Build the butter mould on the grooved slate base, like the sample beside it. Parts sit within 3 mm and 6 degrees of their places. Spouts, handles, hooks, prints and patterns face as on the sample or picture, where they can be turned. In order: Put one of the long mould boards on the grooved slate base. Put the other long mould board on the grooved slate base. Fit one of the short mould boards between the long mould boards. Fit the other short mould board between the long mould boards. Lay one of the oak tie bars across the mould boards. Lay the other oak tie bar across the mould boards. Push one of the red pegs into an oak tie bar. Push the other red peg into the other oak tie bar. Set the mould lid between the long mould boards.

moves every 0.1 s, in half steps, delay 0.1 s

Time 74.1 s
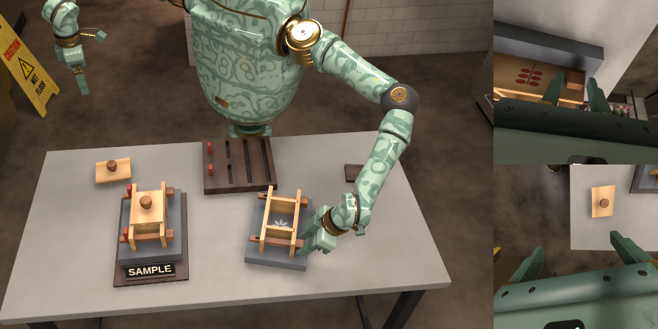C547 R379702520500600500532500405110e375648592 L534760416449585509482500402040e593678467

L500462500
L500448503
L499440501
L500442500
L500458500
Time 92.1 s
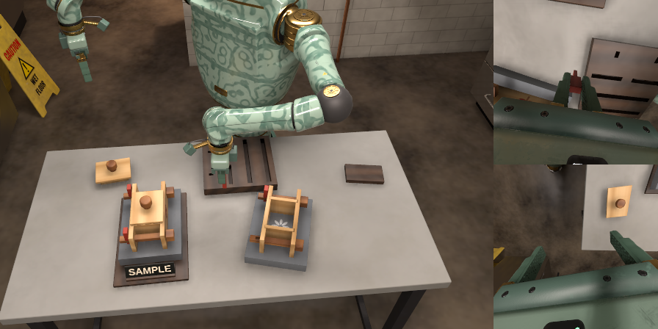C547 R378702535500600500532500405110e373648607 L483748463500600501501499600019e553675463

L559482388499512499500
L559482388499512499500
L558482395499512499500
L549484412497510500500
L537490432497508500500
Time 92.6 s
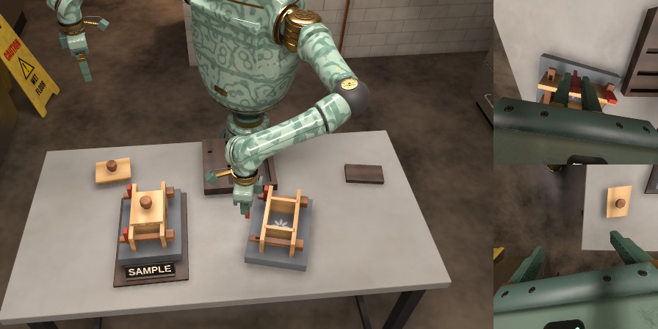C547 R378702535500600500532500405110e373648607 L499743432500600501512499599019e561672465

L522506457499506499500
L510520479
L504520493
L500512500
L499506501
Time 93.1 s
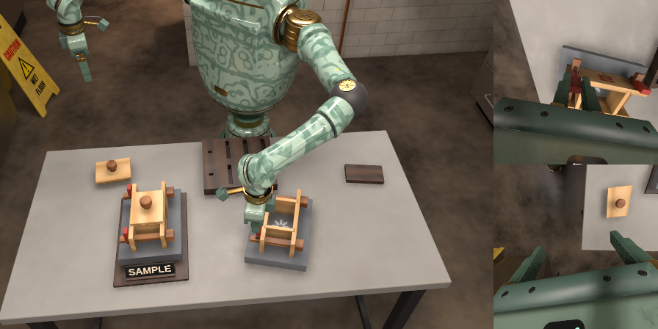C547 R377702535500600500532500405110e373648607 L505745421500600500517500599019e560673465

L500504503
L501502501
hold
hold
hold
L499502501
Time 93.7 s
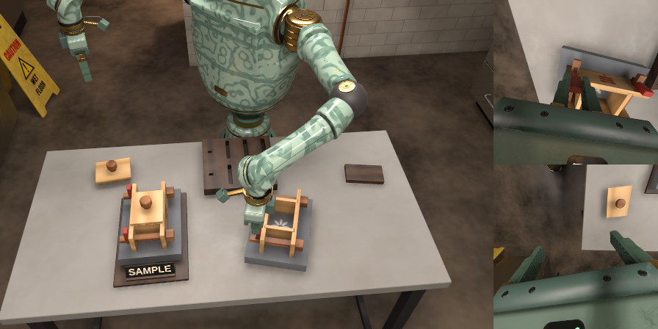C547 R378702535500600500532500405110e373648607 L505746421500600500517500599019e560674465

L499506501501500501500
L499508501
L500508500
L500508500
L500510500
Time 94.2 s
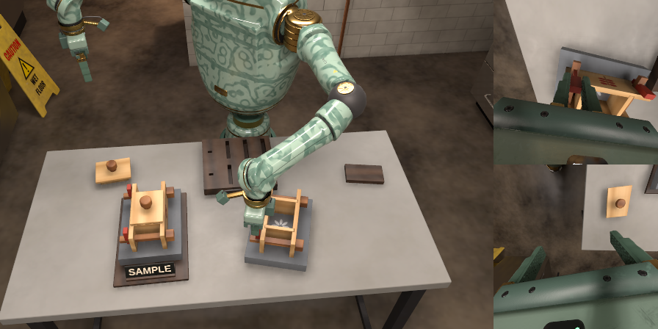C547 R378702535500600500532500405110e373648607 L504748421500600501517499599019e560675464

L501510501
L501512501
L501514501
L501516501
L501516501
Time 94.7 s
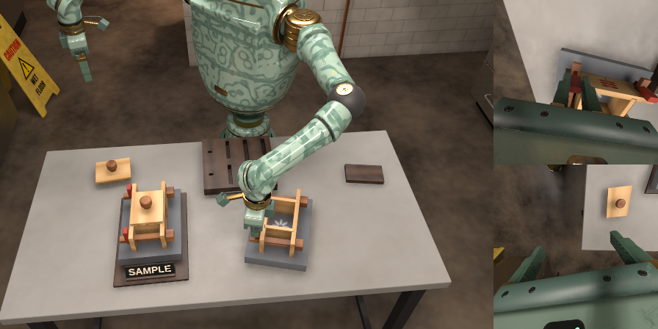C547 R378702535500600500532500405110e373648607 L504750422500600500516500599019e559676464

L501516501
L501516501
L501518501
L501518501
L501516501
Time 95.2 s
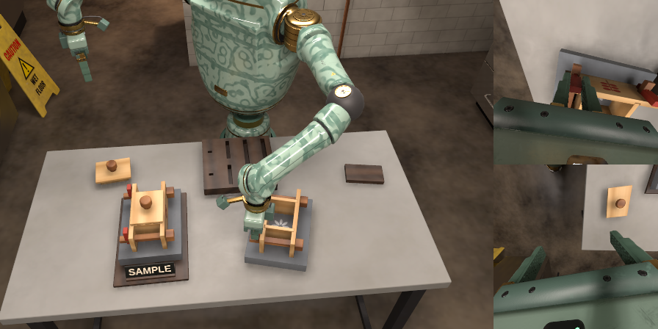C547 R378702535500600500532500405110e373648607 L504753422500600500517500599019e559677464

L501516501
L501516501
L501516501
hold
L501516501
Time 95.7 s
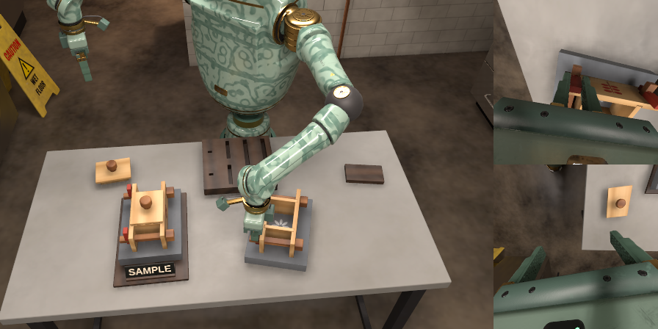C547 R378702536500600499532500405110e373648607 L504754422500600500516500599019e558678464

hold
hold
L501510501e501496501
L501504501501502501515
hold
L501504501
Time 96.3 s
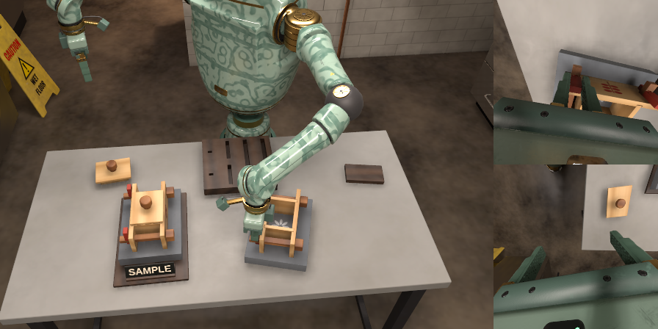C547 R378702535500600500532500405110e373648607 L504755422500600501517500598032e558677464

hold
hold
hold
hold
R501506510 L500488500
R502514523 L499472501
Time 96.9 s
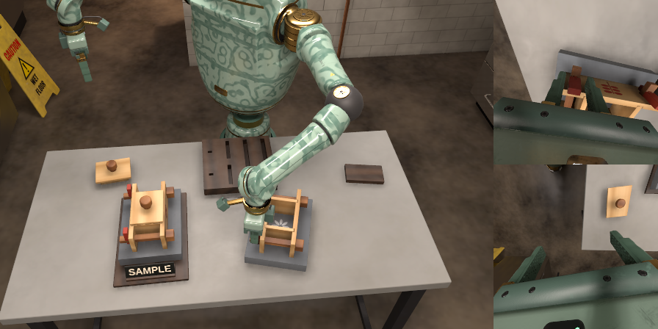C547 R378702535500600500532500405110e373648607 L504755422499600501517499598034e558677464

R505524540 L496454504500498500500
R507536557 L488442508501498501522
R508546572 L468454522500496503500
R508552581 L445474535500494506500
R508554584 L421488550501494507500
